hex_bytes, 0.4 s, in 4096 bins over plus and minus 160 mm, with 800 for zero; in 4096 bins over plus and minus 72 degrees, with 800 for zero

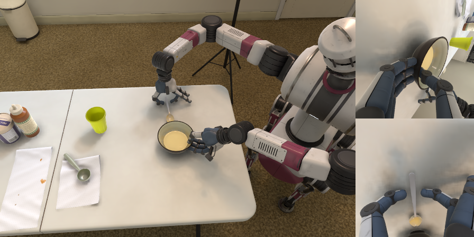R -30 964 831, 7 99 -12, 98 -5 19, 27, tips 0 -25 130, 23 103 129, 0 19 131, -23 102 129. L 77 910 575, -66 71 26, -66 -70 26, 2, tips 0 12 145, 23 -5 145, 0 -8 146, -23 -6 146. Camera 967, 1 79 61, 100 -2 0

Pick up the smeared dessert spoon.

7BC8028317EF7F881AC1F80080C801800800800800800800800800800800800800800800800FFF8008008008008008008008017F48007F180D
